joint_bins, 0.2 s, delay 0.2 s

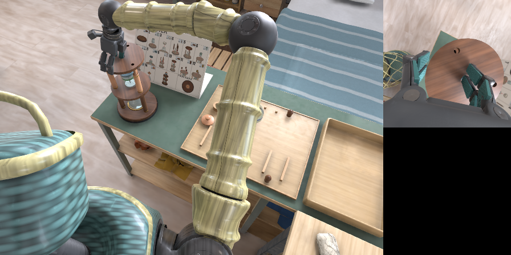R joints 118 17 67 90 121 61 -10, 773 140 350, 7 28 -96, 96 -29 -1, 82. Torso joints 687. Camera 1 -215 1065, 54 3 -84, 3 -100 -2

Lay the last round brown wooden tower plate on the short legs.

126 128 127 128 127 127 127 166 128
